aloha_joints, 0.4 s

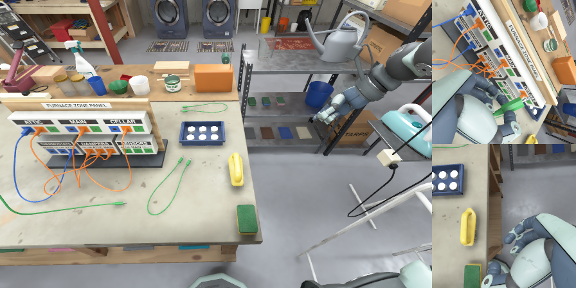R joints 167 43 4 92 35 -60 13, 462 -332 351, -19 80 -57, 59 -37 -72, 20, tips 14 17 91, 14 62 92, 5 37 62, -8 34 55. L joints 160 67 33 61 65 -59 10, 500 461 433, 36 -93 -9, -52 -28 81, 3, tips 14 -27 90, 15 -48 92, 5 -38 53, -8 -36 47. Torso joints 826. Base. Head -8 49. Camera 133 -11 677, 65 -10 -75, -15 -99 0
[2.790, 1.174, 0.570, 1.067, 1.135, -1.034, 0.183, 0.04, 0.014, -0.027, 0.090, 0.015, -0.048, 0.092, 0.005, -0.038, 0.053, -0.008, -0.036, 0.047, 2.909, 0.755, 0.070, 1.602, 0.603, -1.049, 0.232, 0.24, 0.014, 0.017, 0.091, 0.014, 0.062, 0.092, 0.005, 0.037, 0.062, -0.008, 0.034, 0.055, 0.826, 0.000, 0.000, 0.000, -0.147, 0.849]

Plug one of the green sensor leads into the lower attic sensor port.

[2.860, 1.463, 0.846, 1.541, 1.379, -0.396, 0.251, 0.00, 0.015, -0.032, 0.089, 0.016, -0.044, 0.089, 0.005, -0.038, 0.053, -0.008, -0.036, 0.047, 2.904, 0.754, 0.072, 1.598, 0.602, -1.050, 0.232, 0.25, 0.014, 0.017, 0.090, 0.013, 0.062, 0.092, 0.005, 0.037, 0.062, -0.009, 0.034, 0.056, 0.826, 0.000, 0.000, 0.000, -0.147, 0.849]
